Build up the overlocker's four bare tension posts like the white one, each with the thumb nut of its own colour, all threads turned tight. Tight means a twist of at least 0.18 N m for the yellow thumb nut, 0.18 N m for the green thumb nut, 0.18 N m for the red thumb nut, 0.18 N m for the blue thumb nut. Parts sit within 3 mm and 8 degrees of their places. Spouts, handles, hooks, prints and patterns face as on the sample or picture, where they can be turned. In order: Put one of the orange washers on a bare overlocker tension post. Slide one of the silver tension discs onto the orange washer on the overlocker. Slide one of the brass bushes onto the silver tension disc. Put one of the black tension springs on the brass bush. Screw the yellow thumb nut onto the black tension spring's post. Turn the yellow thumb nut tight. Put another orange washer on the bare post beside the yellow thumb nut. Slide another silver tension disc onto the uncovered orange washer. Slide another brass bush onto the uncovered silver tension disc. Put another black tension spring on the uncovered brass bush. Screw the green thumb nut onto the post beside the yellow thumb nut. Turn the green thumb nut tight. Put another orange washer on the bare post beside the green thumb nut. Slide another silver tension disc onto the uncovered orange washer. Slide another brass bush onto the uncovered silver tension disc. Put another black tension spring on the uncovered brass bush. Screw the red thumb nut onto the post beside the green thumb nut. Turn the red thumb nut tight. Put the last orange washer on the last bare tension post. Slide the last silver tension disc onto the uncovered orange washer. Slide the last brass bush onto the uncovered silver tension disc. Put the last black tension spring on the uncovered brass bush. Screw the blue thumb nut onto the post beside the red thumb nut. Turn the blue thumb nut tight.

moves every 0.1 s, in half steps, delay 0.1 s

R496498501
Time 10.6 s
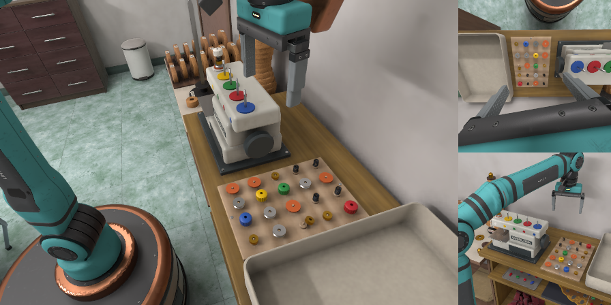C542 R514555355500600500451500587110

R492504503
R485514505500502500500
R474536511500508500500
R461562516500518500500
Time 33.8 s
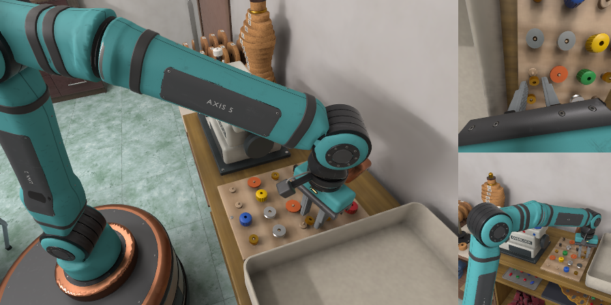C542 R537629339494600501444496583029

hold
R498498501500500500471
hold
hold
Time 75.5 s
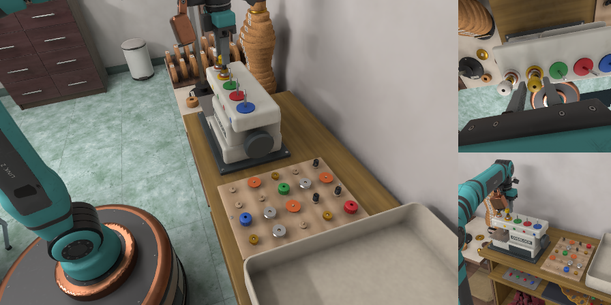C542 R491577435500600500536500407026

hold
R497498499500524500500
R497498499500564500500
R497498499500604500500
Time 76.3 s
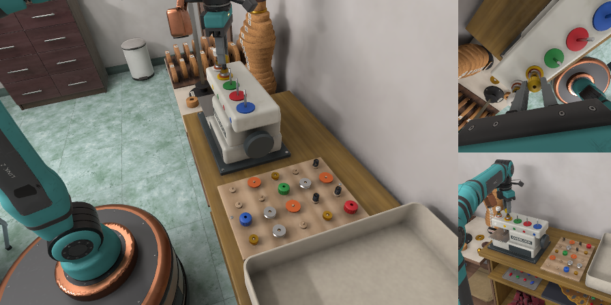C542 R491577435500600500461500408025

R499498498500650500500
R499498498500650500500
R497498497500650500500
R497498497500650500500
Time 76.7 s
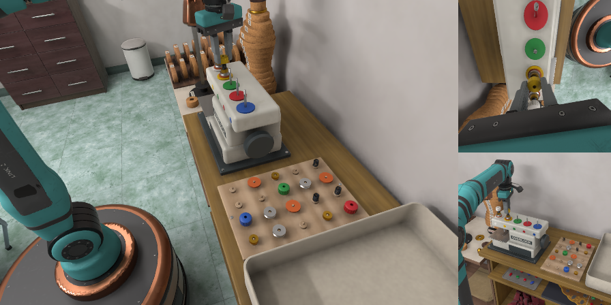C542 R491577435500600500406500467025

R497496497500650500500
R497496497500650500500
R497496497500650500500
R497496497500650500500
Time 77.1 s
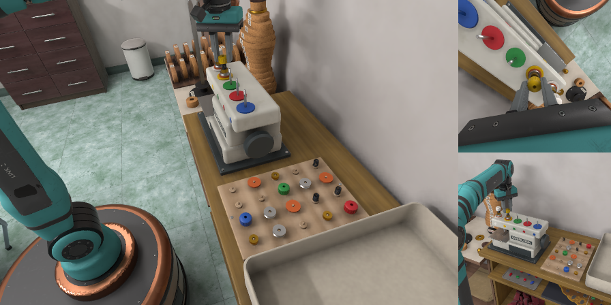C542 R491577435500600500412500548025

R497496497500650500500
R497496497500650500500
R497496497500650500500
R497496497500652500500
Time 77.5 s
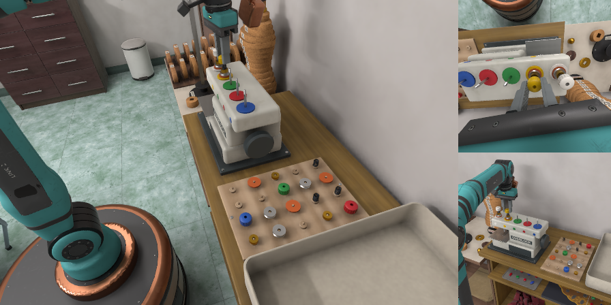C542 R492577435500600500477500597025

R497496497500652500500
R497496499500650500500
R497496499500650500500
R497496499500650500500
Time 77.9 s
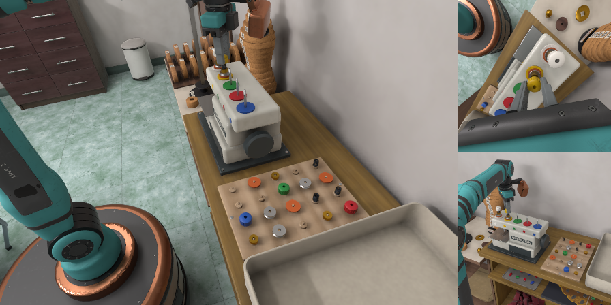C542 R492577435500600500557500582025

R497496499500650500500
R497496499500650500500
R497496499500650500500
R497496499500650500500
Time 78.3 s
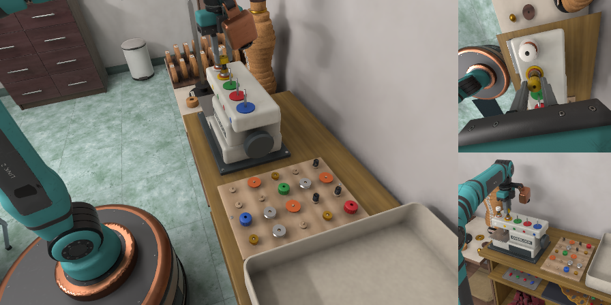C542 R491577435500600500599500513025

R497496499500650500500
R497496499500632500500
R497496499500598500500
R497496499500562500510
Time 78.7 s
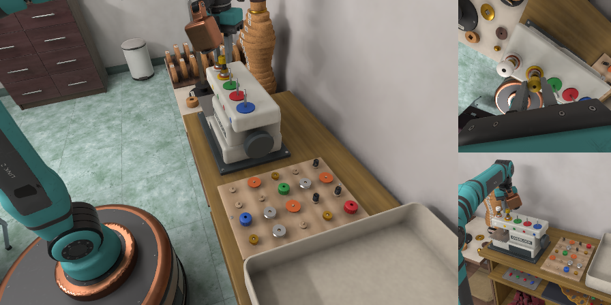C542 R491577435500600500579500439025

R497496499500532500509
hold
hold
R500498500500492500500
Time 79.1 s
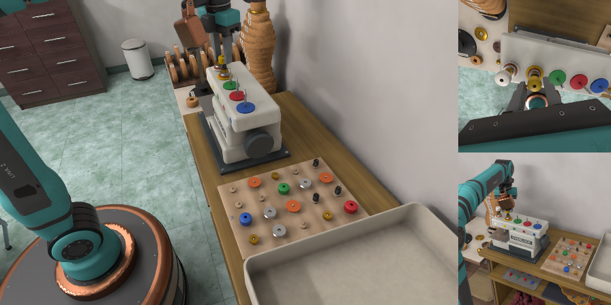C542 R491576435500600500565500424034

R499500498500476500500
R497500499500446500500
R497500499500410500500
R497498499500380500500
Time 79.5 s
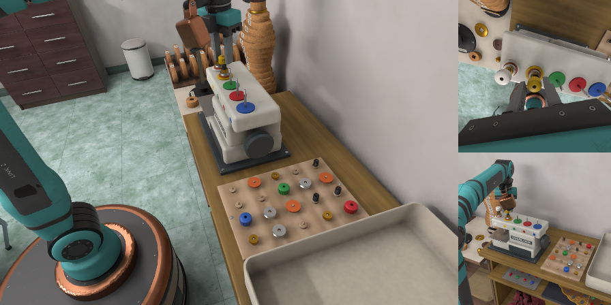C542 R491577435500600500577500437034

R497498499500362500500
R499498498500354500500
R497498499502352499500
R498498501502352499500
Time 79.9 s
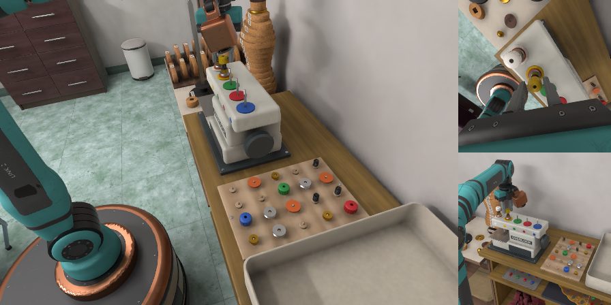C542 R491577435499600500600501507034

R497498499502352499500
R497498499499352498500
R499498498499352498500
R499496498500350500500
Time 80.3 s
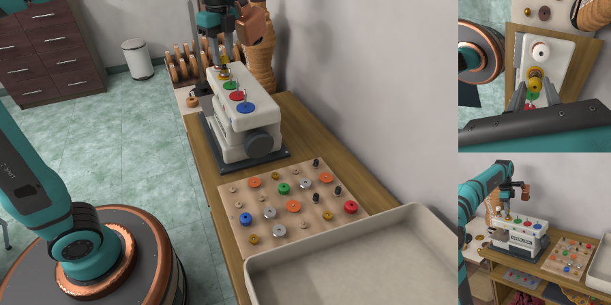C542 R491577435500600500563500578034

R499496498500350500500
R497498499502350499500
R497498499502352499500
R497498499502352499500
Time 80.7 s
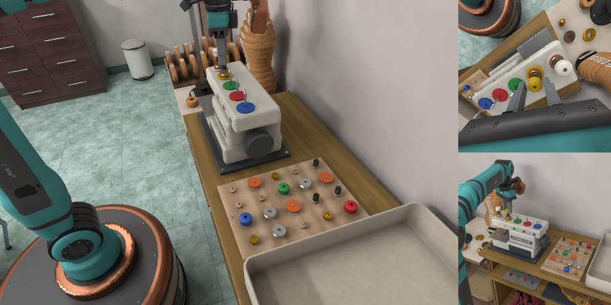C542 R491577435500600500485500599034

R500498500500352500500
R500498500500352500500
R498498501500352500500
R497498499500352500500
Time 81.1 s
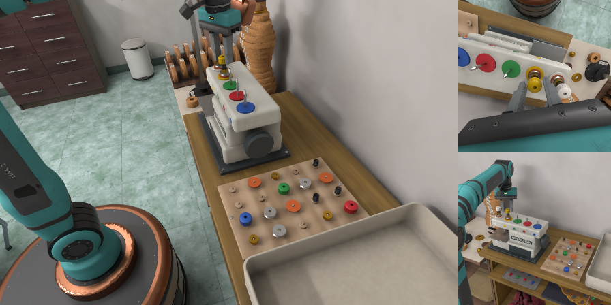C542 R491577435500600500417500556034

R497498499500352500500
R499498498500352500500
R499498498501352502500
R499496498501350502500
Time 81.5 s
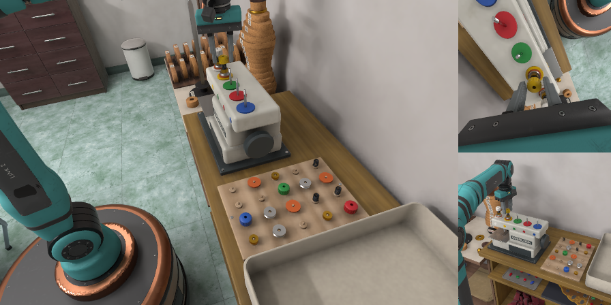C542 R491577435501600500403501477034

R497496499500350500500
R497498499500352500500
R497498499500352500500
R500498500498352501500
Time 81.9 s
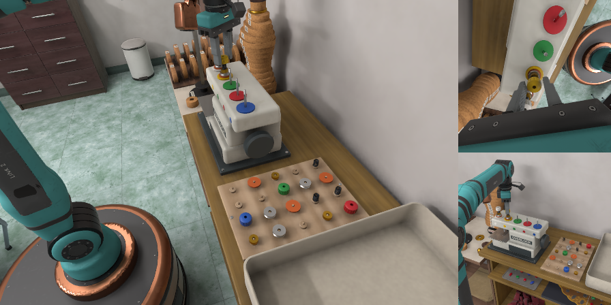C542 R491577435500600500452500413034

R500498500500352500500
R497498499500376500500
R497498499500420500500
hold
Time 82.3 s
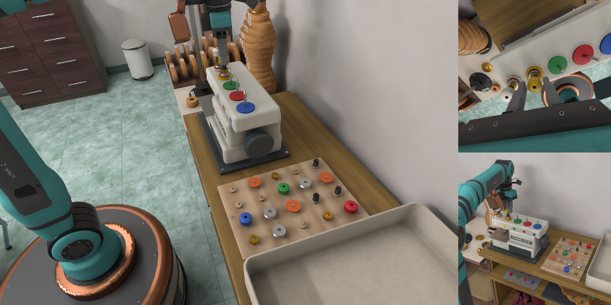C542 R491577435500600500526500403034

hold
hold
hold
R497498499500500500466
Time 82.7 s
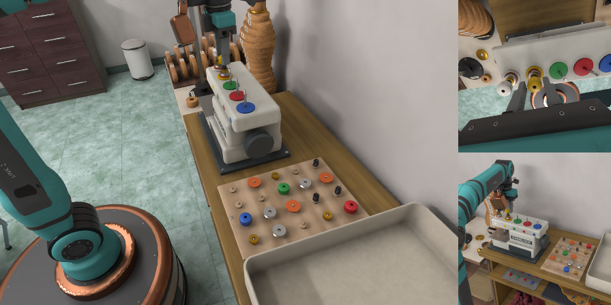C542 R491577435500600500535500406034

hold
hold
hold
R497498499500506500500
R497498499500542500500
